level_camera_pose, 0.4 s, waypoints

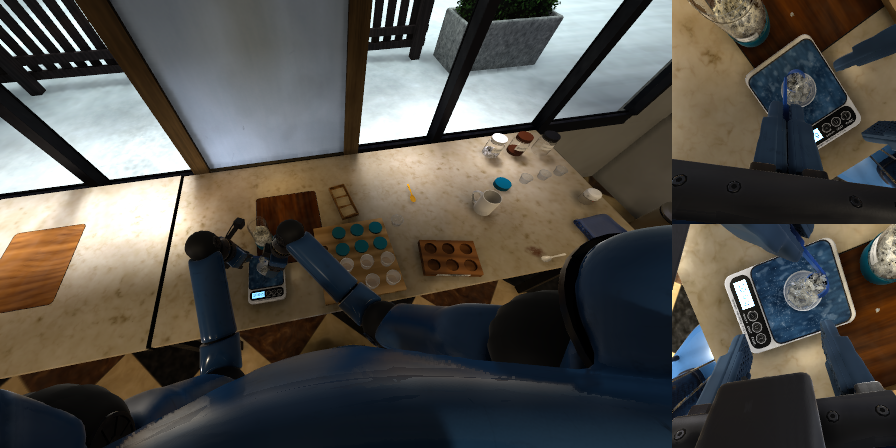R -214 764 329, -42 91 0, 0 0 100, 66. L -295 735 344, 11 94 32, 82 10 -57, 6. Base. Head -10 57. Camera 922, 0 84 54, 100 0 0
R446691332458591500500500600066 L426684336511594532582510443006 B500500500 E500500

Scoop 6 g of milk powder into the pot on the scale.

L425689331523585547583509444000
